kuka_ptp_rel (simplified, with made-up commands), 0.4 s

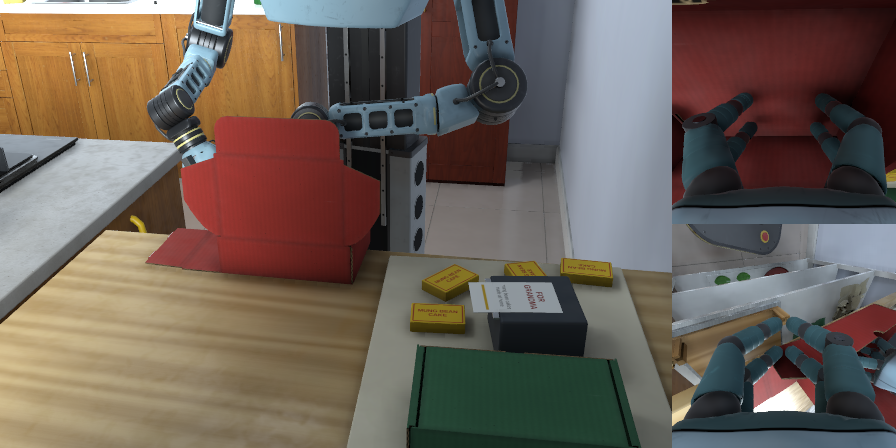R joints -25 27 -12 116 50 -71 -85, 286 -134 31, 5 55 -84, -18 83 53, 3, tips 18 -9 131, 19 10 131, -19 9 131, -19 -9 131. L joints 24 28 -68 103 21 -84 -13, 369 83 21, 20 4 -98, -20 98 0, 64, tips 18 40 131, 19 -40 131, -19 -40 131, -19 39 131. Torso joints 866. Base. Camera 1336 633 616, -80 -41 -44, -44 90 -3

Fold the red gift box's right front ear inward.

R: PTP_REL {A1 7.09, A2 -1.45, A3 -1.35, A4 -6.22, A5 2.38, A6 -1.34, A7 -1.18}
L: GRIP(70.2)
